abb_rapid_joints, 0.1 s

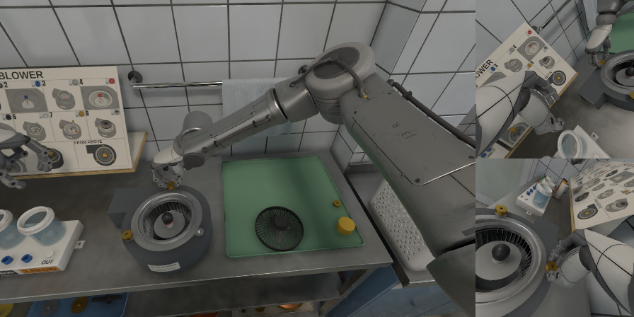R joints 95 21 -107 88 91 -20 11, 616 162 118, -1 0 -100, 21 98 -1, 17, tips 16 34 134, 26 68 135, 7 66 135, -11 46 61. L joints 37 107 -45 129 82 -38 27, 529 437 278, 0 0 -100, -94 34 0, 40, tips 14 -22 134, 25 -79 135, 7 -79 135, -11 -43 71. Torso joints 749. Base. Camera 136 -5 663, 72 -7 -69, -9 -100 0
T_ROB_R: MoveAbsJ [95.5,20.5,-106.7,88.4,90.9,-20.2,10.8], vmax, fine, tool0;
T_ROB_R: g_MoveTo 16.6;
T_ROB_R: Set_thumb [15.9,34.2,133.6];
T_ROB_R: Set_index [26.4,67.7,135.4];
T_ROB_R: Set_middle [7.3,66.3,134.6];
T_ROB_R: Set_ring [-10.7,46.1,60.6];
T_ROB_L: MoveAbsJ [36.7,106.9,-45.1,129.2,81.7,-38.2,26.7], vmax, fine, tool0;
T_ROB_L: g_MoveTo 40.2;
T_ROB_L: Set_thumb [14.0,-22.4,133.7];
T_ROB_L: Set_index [25.2,-78.8,135.0];
T_ROB_L: Set_middle [6.9,-78.8,135.1];
T_ROB_L: Set_ring [-11.0,-43.1,71.4];
Set_torso [749.4];
Set_base [0.0,0.0,0.0];

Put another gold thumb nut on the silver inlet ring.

T_ROB_R: MoveAbsJ [93.1,22.1,-107.0,92.1,65.1,-23.3,42.1], vmax, fine, tool0;
T_ROB_R: g_MoveTo 2.1;
T_ROB_R: Set_thumb [13.9,50.0,128.6];
T_ROB_R: Set_index [24.3,61.3,133.8];
T_ROB_R: Set_middle [6.4,58.3,131.7];
T_ROB_R: Set_ring [-10.6,45.3,61.0];
T_ROB_L: MoveAbsJ [36.9,106.8,-44.9,129.2,81.7,-38.5,26.8], vmax, fine, tool0;
T_ROB_L: g_MoveTo 40.6;
T_ROB_L: Set_thumb [14.3,-22.4,133.6];
T_ROB_L: Set_middle [6.9,-78.7,135.1];
T_ROB_L: Set_ring [-11.0,-43.9,70.6];
Set_torso [748.3];
Set_base [0.1,0.1,0.0];
